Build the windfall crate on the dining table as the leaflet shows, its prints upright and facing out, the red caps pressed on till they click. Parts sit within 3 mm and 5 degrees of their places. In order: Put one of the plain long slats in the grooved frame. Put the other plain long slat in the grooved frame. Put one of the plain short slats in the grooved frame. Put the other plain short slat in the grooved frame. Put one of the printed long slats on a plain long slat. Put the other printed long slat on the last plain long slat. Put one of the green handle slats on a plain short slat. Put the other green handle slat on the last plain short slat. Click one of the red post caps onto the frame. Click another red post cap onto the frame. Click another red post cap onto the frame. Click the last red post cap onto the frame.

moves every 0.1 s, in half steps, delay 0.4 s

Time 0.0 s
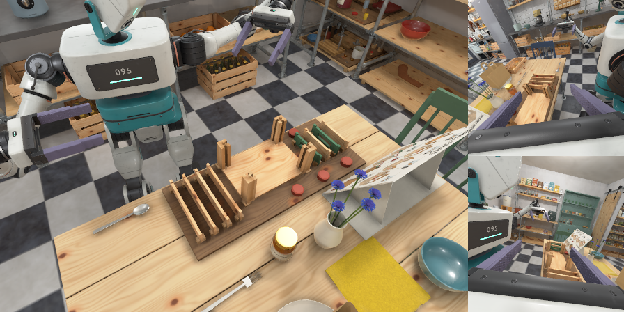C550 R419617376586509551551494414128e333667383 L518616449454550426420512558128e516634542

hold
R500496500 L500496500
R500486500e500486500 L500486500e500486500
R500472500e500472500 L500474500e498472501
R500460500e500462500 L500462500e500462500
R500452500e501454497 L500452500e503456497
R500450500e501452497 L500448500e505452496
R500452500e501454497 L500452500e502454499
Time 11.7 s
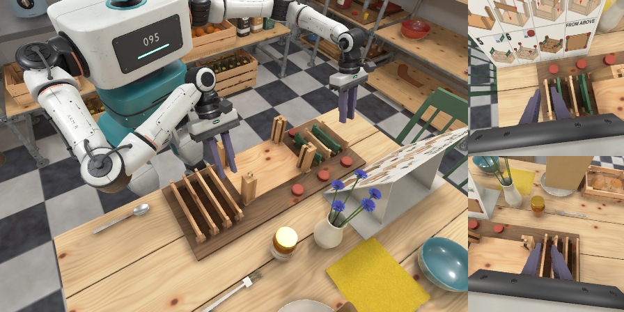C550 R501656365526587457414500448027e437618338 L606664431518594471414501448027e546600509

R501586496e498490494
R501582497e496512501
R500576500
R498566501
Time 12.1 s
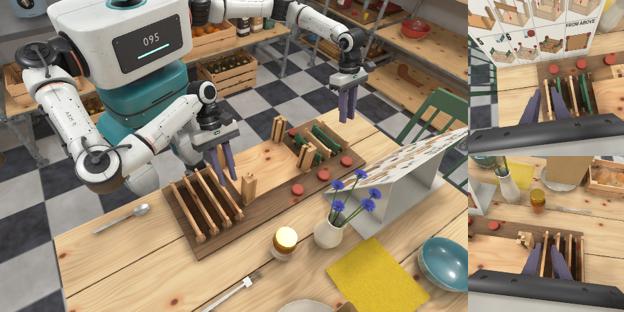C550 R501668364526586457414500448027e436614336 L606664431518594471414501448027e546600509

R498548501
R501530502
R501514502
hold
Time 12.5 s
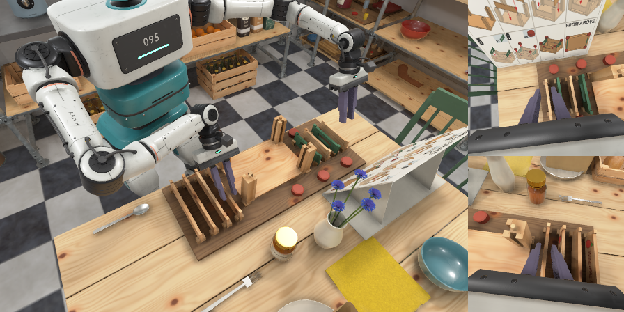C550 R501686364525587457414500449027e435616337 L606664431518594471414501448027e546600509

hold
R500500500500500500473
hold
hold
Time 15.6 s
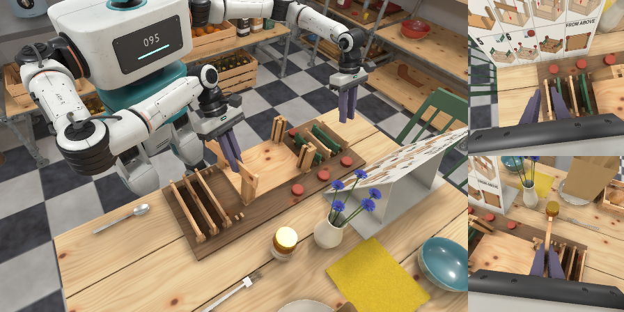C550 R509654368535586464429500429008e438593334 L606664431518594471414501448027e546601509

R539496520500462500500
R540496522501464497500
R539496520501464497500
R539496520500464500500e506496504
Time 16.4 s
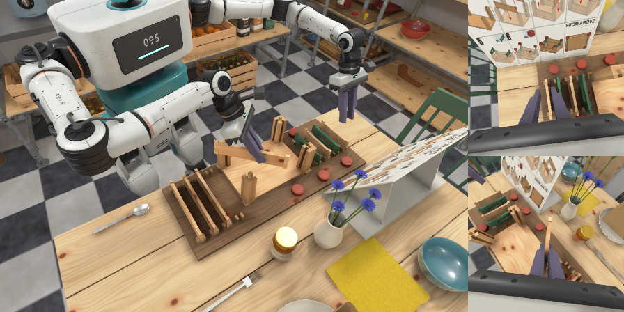C550 R527652376549587488477500403008e438593334 L606664431518594471414501448027e546601509

R535496522499464498500
R535496522499464498500
R536496519500464500500 L500498500
R537498521500464500500
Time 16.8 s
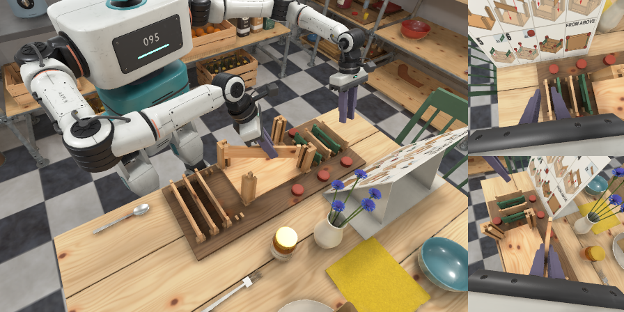C550 R536652380550587502504500400008e440593335 L606664431518594471414501448027e546600509

R535500520499464498500
R529510517499468498500
R524524513500476500500
R513536508500486500500
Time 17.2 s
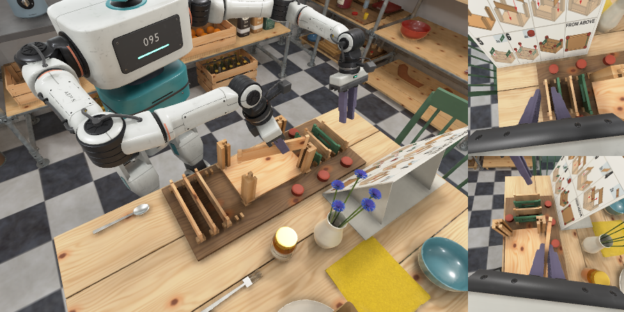C550 R543651385547587516531500405008e444594339 L606664431518594471414501448027e546601509

R505538502
R500526500
hold
hold
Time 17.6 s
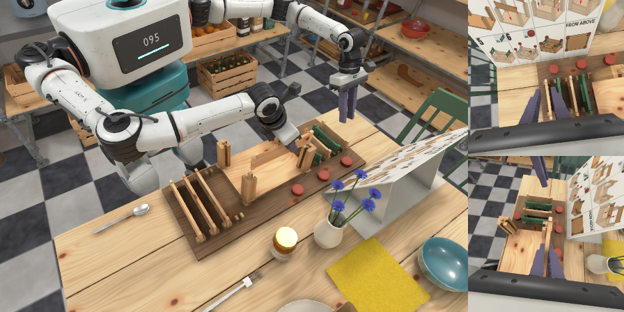C550 R550654389543587526551501414008e450597345 L606664431518594471414501448027e546600509

R499500498
hold
hold
hold
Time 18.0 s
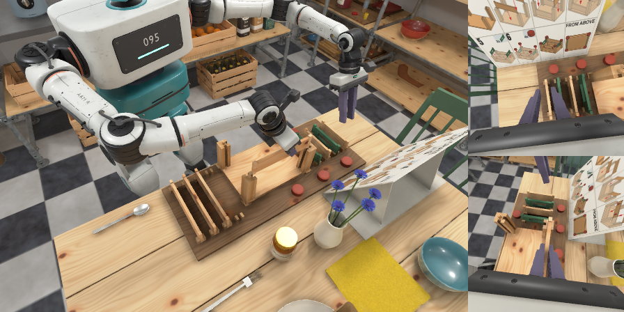C550 R550659389543587526552500414008e450600346 L606664431518594471414501448027e546600509

R500504500
R501510502500498500500
R501510502
R500506500
hold
R499502498
R501502497
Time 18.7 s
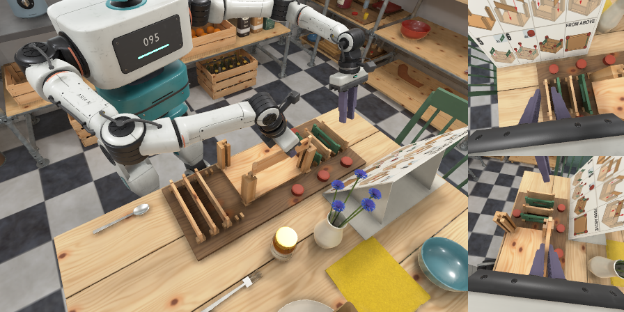C550 R550660389543587526552500415008e450601346 L606664431518594471414501448027e546600509

hold
hold
R503502497
R501504497
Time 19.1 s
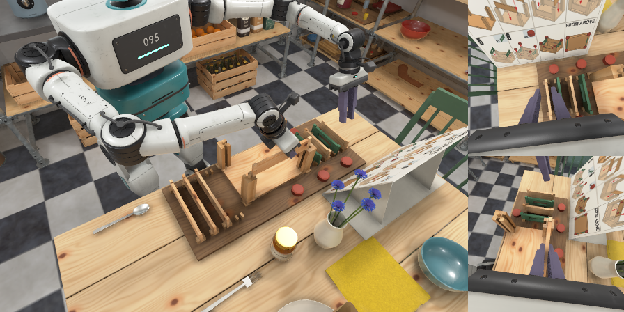C550 R550661389543587526552500415008e450602346 L606664431518594471414501448027e546600509

R500506500
R500508500
hold
hold
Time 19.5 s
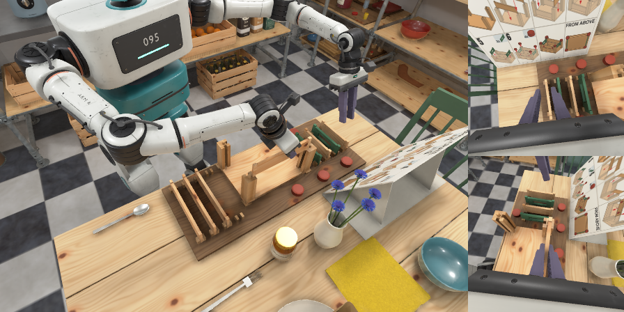C550 R550661388542587527552501415008e450602346 L606664431518594471414501448027e546600509

hold
R500528500
R500556500
R500574500
R500576500
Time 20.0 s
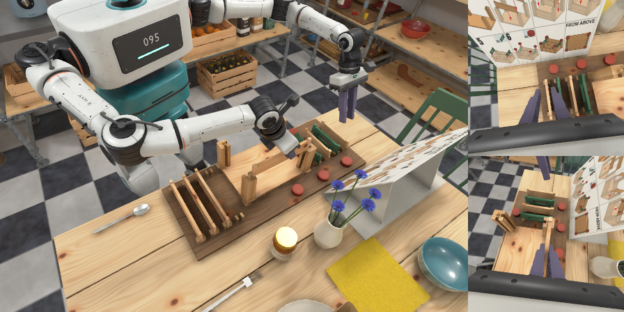C550 R550662389542587526552500415008e450602346 L606664431518594471414501448027e546600509

R500576500
R502568499
R499552498
R499534498499500498519
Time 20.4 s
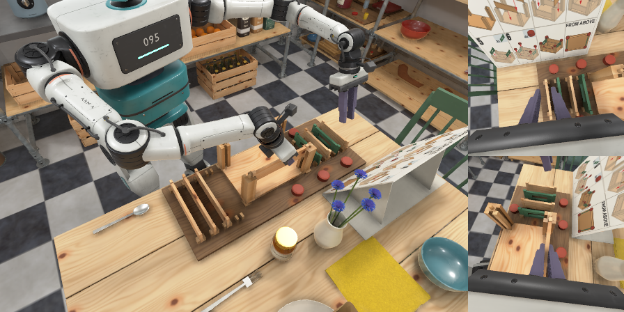C550 R550672389542587526552500415008e450607348 L606664431518594471414501448027e546600509

R499516498
hold
hold
hold
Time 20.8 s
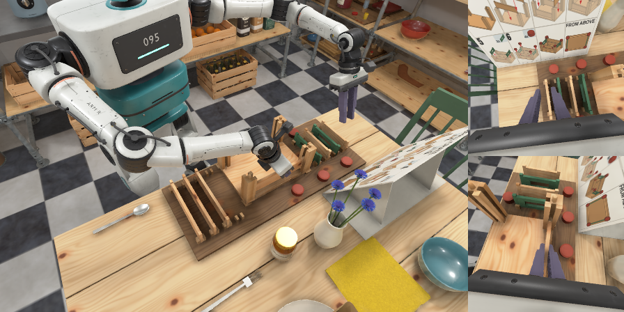C550 R550687389543587526552500415008e450615351 L606664431518594471414501448027e546600509

hold
hold
hold
hold
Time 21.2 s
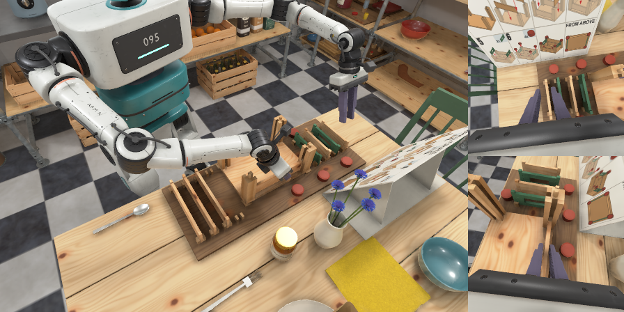C550 R550689388543586526552500415026e450616351 L606664431518594471414501448027e546600509

R501468502
R501434502
R500408500
R497398499501502502500
R487398494501510502500
R474408488500518500500
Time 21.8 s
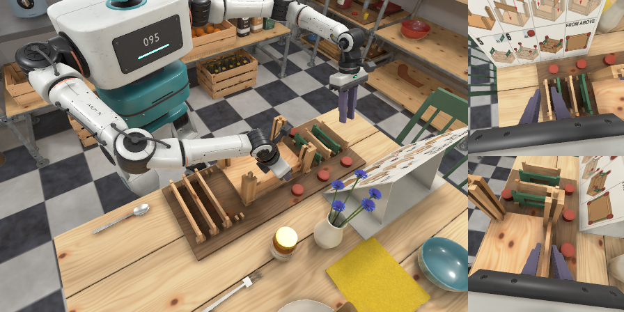C550 R550684389543586526552500415027e450612349 L606664431518594471414501448027e546600509

R460438478499526498500
R452468472499532498500
R448490472499536498500
R448498472500538500500
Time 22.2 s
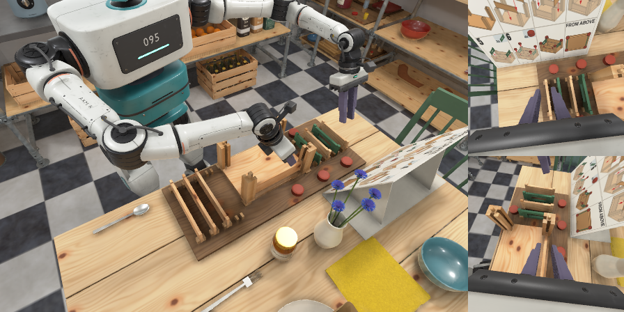C550 R549665388544586525549500413027e449604345 L606664431518594471414501448027e546600509

R447498470502538499500
R444500469499538498500
R445500471499538498500
R446498472500536500500
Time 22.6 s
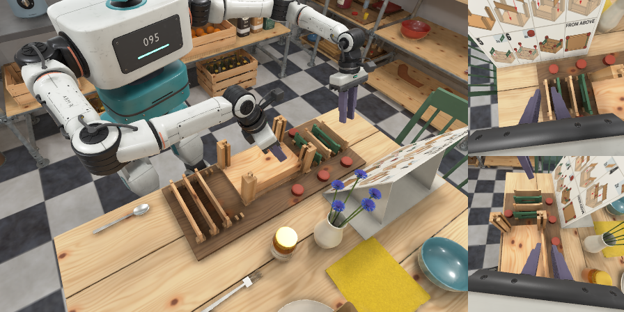C550 R539656383550586513528498404027e440597336 L606664431518594471414501448027e546600509

R445500471500536500500
R444500469499538498500
R443500471499538498500e481496490
R443500471500538500500e484496491
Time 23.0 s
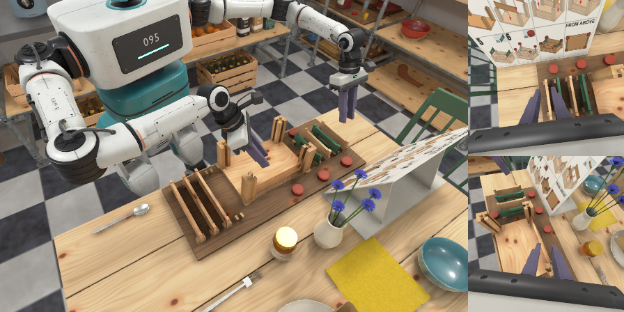C550 R527655376553585498499498400027e432596330 L606664431518594471414501448027e546600509

R443498471500538500500e487494492
R443500471499538498500
R443498469499538498500
R441498470500538500500
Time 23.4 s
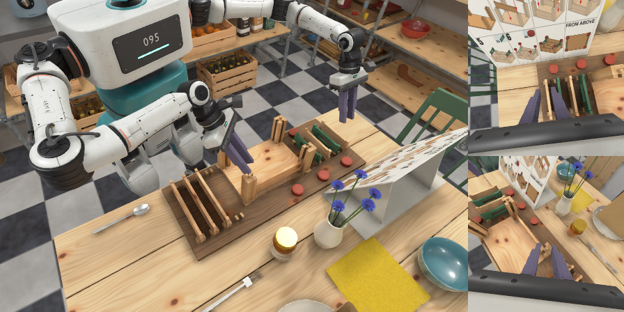C550 R514655370552584483471498404027e427596327 L606664431518594471414501448027e546600509

R441498472500536500500
R441502472497536499500
R441510472497538499500
R444524473500536500500e496500499
